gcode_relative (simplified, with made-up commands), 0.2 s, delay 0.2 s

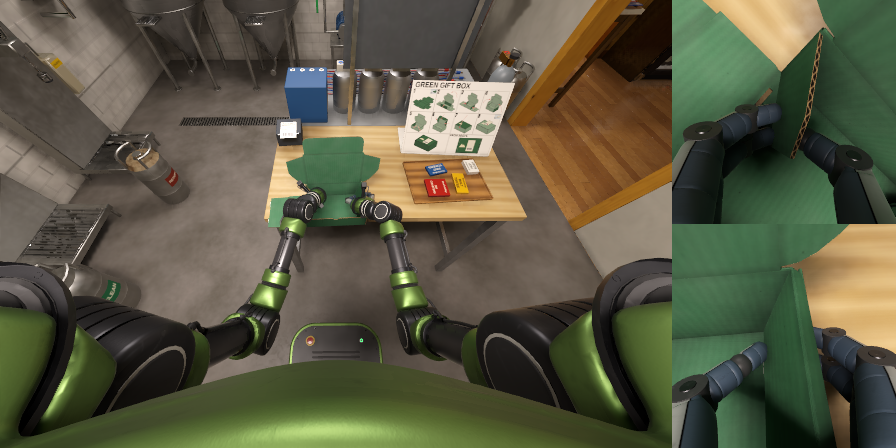R 660 -102 26, 78 -1 -62, 2 -100 5, 24, tips 0 -21 144, 12 20 146, -12 20 145. L 642 86 28, 53 12 -84, 59 -76 26, 0, tips 0 3 144, 12 -10 144, -12 -14 144. Base. Camera 99 0 782, 50 0 -87, -1 -100 0

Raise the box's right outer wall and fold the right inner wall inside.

T1 G91 G1 X-0.3 Y-1.0 Z1.1 A-0.5 B0.0 C-0.1 S9.3
